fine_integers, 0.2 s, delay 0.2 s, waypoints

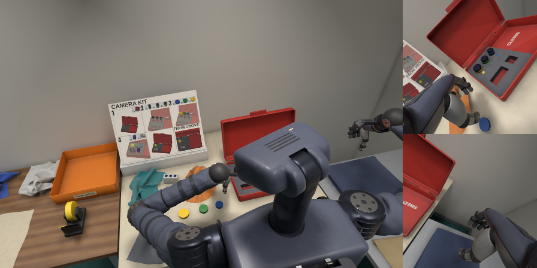R 425 -517 224, 0 0 -100, 99 -16 0, 60, tips 15 10 124, 21 84 125, 4 84 125, -13 85 122, -27 86 109. L 443 36 97, 0 0 -100, -95 32 -1, 49, tips 15 -15 124, 24 -79 125, 6 -79 125, -10 -40 66, -22 -39 60. Base. Camera -235 217 977, 76 -11 -64, -20 -98 -7
42520,-51694,22398,23958,20293,-22,5960,1490,960,12442,2097,8409,12533,365,8431,12545,-1285,8490,12183,-2717,8641,10922,44253,3623,9746,-18301,25500,-69,4943,1487,-1464,12430,2355,-7883,12501,649,-7932,12515,-1014,-4048,6562,-2155,-3882,5983,0,0,0

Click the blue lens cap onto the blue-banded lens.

42563,-51768,22417,23932,20313,-25,5986,1507,989,12440,2093,8381,12532,370,8404,12549,-1281,8466,12184,-2704,8639,10923,42517,5644,7241,-18579,25282,20,4884,1500,-1506,12430,2418,-7757,12505,646,-7956,12526,-1018,-4057,6506,-2129,-3878,5989,0,0,7
